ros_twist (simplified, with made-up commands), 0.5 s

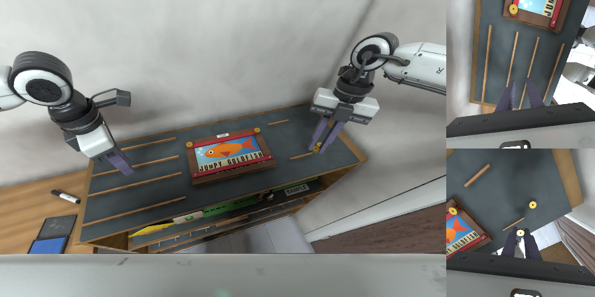R 444 -285 77, -17 4 -99, -41 -91 3, 19. L 373 266 86, 0 0 -100, -80 -61 0, 30. Base. Head 0 54. Camera 143 0 487, 58 0 -81, 0 -100 0

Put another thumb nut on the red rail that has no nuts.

right_twist: {linear: {x: -0.062, y: 0.264, z: 0.007}, angular: {x: 0.00, y: -0.10, z: -1.16}}
right_gripper: {position: 0.000}
left_twist: {linear: {x: 0.000, y: 0.000, z: 0.000}, angular: {x: 0.00, y: 0.00, z: 0.00}}
left_gripper: {position: 0.030}
cmd_vel: {linear: {x: 0.000, y: 0.000}, angular: {z: 0.000}}
head: {pan: 0.00, tilt: 0.00}
